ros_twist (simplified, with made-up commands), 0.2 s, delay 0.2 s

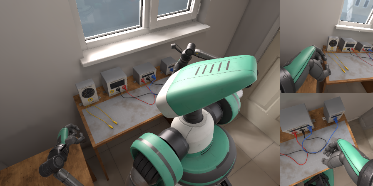R 430 -338 920, -5 63 -77, 42 -69 -59, 13, tips 15 33 124, 21 61 125, 4 61 125, -13 61 121, -28 63 109. L 431 328 950, 13 -72 -68, -98 0 -18, 5, tips 17 -32 106, 18 -61 107, 6 -43 74, -10 -41 66, -21 -39 60. Base. Camera -48 397 1648, 51 -47 -73, -67 -75 2

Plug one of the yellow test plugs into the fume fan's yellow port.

right_twist: {linear: {x: -0.015, y: 0.035, z: 0.013}, angular: {x: -0.11, y: -0.03, z: 0.09}}
right_gripper: {position: 0.013}
right_thumb: {thumb_x: 0.000, thumb_y: 0.000, thumb_z: 0.000}
right_index: {index_x: 0.000, index_y: 0.000, index_z: 0.000}
right_middle: {middle_x: 0.000, middle_y: 0.000, middle_z: 0.000}
right_ring: {ring_x: 0.000, ring_y: 0.000, ring_z: 0.000}
right_little: {little_x: 0.000, little_y: 0.000, little_z: 0.000}
left_twist: {linear: {x: 0.030, y: -0.089, z: -0.044}, angular: {x: 0.27, y: -0.08, z: -0.62}}
left_gripper: {position: 0.006}
left_thumb: {thumb_x: 0.000, thumb_y: 0.000, thumb_z: 0.000}
left_index: {index_x: 0.000, index_y: 0.000, index_z: 0.000}
left_middle: {middle_x: 0.000, middle_y: 0.000, middle_z: 0.000}
left_ring: {ring_x: 0.000, ring_y: 0.000, ring_z: 0.000}
left_little: {little_x: 0.000, little_y: 0.000, little_z: 0.000}
cmd_vel: {linear: {x: 0.000, y: 0.000}, angular: {z: 0.00}}
